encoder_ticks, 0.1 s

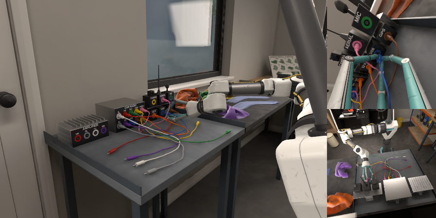R joints 142 73 -118 113 -142 39 68, 814 -333 21, 94 4 -35, -35 -1 -94, 6, tips 0 -18 198, 4 3 199, -4 3 199. Torso joints 98. Base. Camera 87 522 357, 64 -72 -26, -75 -66 0
3661,2875,709,3337,427,2493,2820,6,0,-18,198,4,3,199,-4,3,199,98,0,0,2048

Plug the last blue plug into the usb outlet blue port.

3668,2875,697,3303,469,2439,2767,6,0,-11,196,-7,-4,193,7,-4,194,98,0,0,2048
